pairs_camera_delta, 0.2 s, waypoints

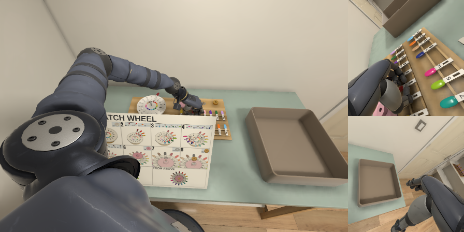R 422 53 248, 0 62 78, 68 -57 46, 96, tips 15 -12 123, 21 106 124, 4 106 125, -13 107 122, -28 104 102. L 102 -2 810, 3 62 79, -100 2 2, 3, tips 17 -34 107, 18 -60 108, 7 -43 74, -9 -41 65, -21 -39 59. Base. Head 43 51. Camera 644, 0 -62 -78

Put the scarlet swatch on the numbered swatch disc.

R: position x=+0 y=+0 z=+0 | L: position x=+0 y=+0 z=+0 grip=-3 thumb thumb_x=+1 thumb_y=-5 thumb_z=+0 index index_x=+1 index_y=+5 index_z=+0 middle middle_x=+0 middle_y=+0 middle_z=+0 ring ring_x=+0 ring_y=+0 ring_z=+0 little little_x=+0 little_y=+0 little_z=-1 | base forward=+0 left=+0 turn_left=+0.0 | head pan=-0.1 tilt=+0.0
